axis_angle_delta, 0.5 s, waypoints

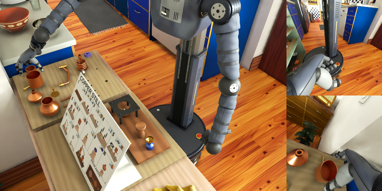R 633 -515 913, 0 0 -100, 83 -56 0, 94, tips 15 -7 124, 23 102 126, 6 101 125, -10 40 66, -21 39 59. L 113 366 584, -58 21 -79, 33 94 1, 37, tips 15 -21 124, 21 -72 126, 4 -73 125, -13 -73 121, -28 -75 109. Base. Camera 1017 637 1758, -53 -48 -70, -67 74 0

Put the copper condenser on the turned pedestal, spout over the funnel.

right position: -0.1 0.1 -2.1; rotation: 1.00 -0.02 0.06 0.3; gripper: 8.4; thumb: 0.0 0.6 0.2; index: 0.0 -0.1 0.1; middle: 0.0 -0.2 0.0; little: 0.0 0.0 -0.1
left position: 0.0 0.0 0.0; gripper: 3.7; thumb: 0.0 0.0 0.0; index: 0.0 0.0 0.0; middle: 0.0 0.0 0.0; ring: 0.0 0.0 0.0; little: 0.0 0.0 0.0
base: 0.0 0.0 0.0
